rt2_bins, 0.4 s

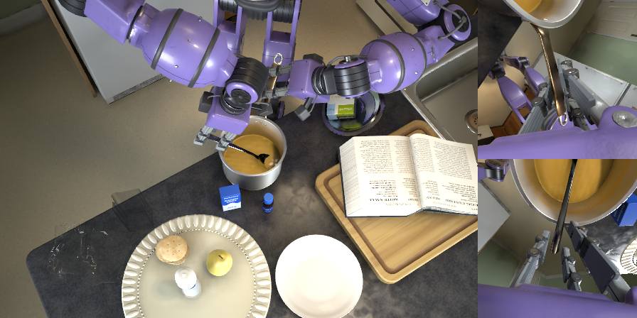R 485 28 145, 4 -32 -95, 99 13 0, 30. L 314 123 132, -19 -74 -65, 30 -67 68, 15. Camera 976 234 1154, -40 -12 -91, -25 97 -2

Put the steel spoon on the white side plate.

0 128 126 124 128 128 128 196 128 128 128 128 128 128 231
